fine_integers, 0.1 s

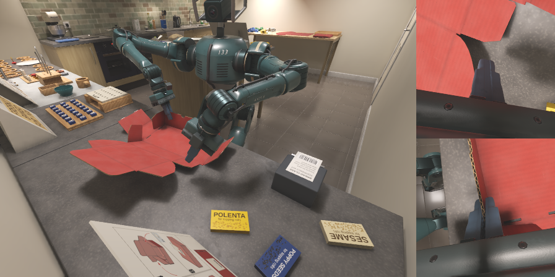R 387 -76 59, 6 40 -92, 100 -2 6, 3. L 619 188 90, 19 -42 -89, 3 91 -42, 0. Base. Camera 979 461 480, -71 -40 -58, -49 87 -1
38683,-7601,5872,-20283,-20122,-4865,258,61899,18818,9021,-177,28788,-6427,0,0,0,0

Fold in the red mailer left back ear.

38680,-7605,5861,-20282,-20072,-4902,0,62619,16914,5006,-192,28755,-6394,0,-11,8,0
